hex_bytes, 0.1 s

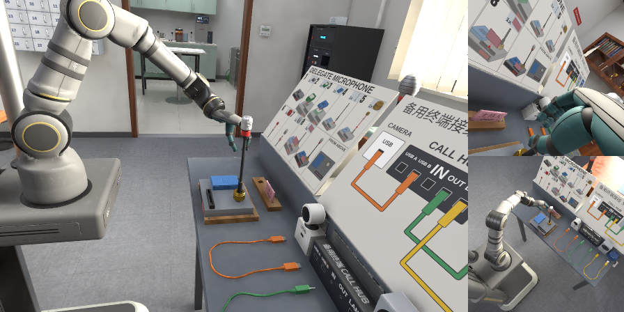R 40 303 717, 26 93 -25, 76 -35 -54, 21, tips 13 23 105, 19 56 106, 5 56 105. Base. Camera 1266, 3 42 91, 100 -8 0

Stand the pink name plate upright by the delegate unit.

86883386A8067546D1B5F800800800800800800800800800800800800
